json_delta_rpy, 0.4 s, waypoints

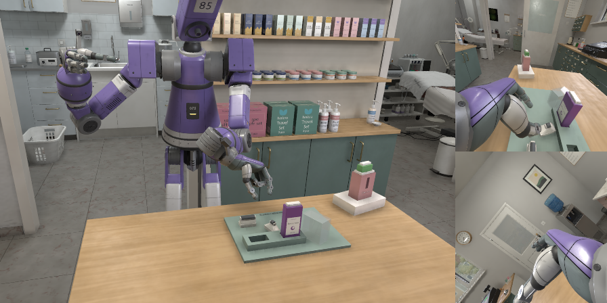R 402 -270 1334, 45 89 -4, 89 -45 3, 96, tips 15 -12 123, 21 106 124, 4 106 125, -13 107 122. L 530 204 961, 58 28 -77, 44 -90 0, 22, tips 15 -21 124, 15 -73 125, 6 -43 74, -10 -40 66. Base. Camera 1441 -12 1438, -93 11 -35, 11 99 3

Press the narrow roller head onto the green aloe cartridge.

{"right": {"position": {"x": 0.0, "y": -0.1, "z": 0.0}, "rotation": {"roll": -0.2, "pitch": -0.1, "yaw": 0.2}}, "left": {"position": {"x": 13.1, "y": 6.7, "z": -21.9}, "rotation": {"roll": 0.3, "pitch": -0.3, "yaw": -0.3}, "thumb": {"thumb_x": 0.0, "thumb_y": 0.3, "thumb_z": 0.1}, "index": {"index_x": -0.2, "index_y": 0.8, "index_z": 0.0}, "middle": {"middle_x": 0.5, "middle_y": -0.3, "middle_z": -0.4}, "ring": {"ring_x": 0.0, "ring_y": -0.5, "ring_z": -0.2}}, "base": {"forward": 0.0, "left": 0.1, "turn_left": 0.0}}
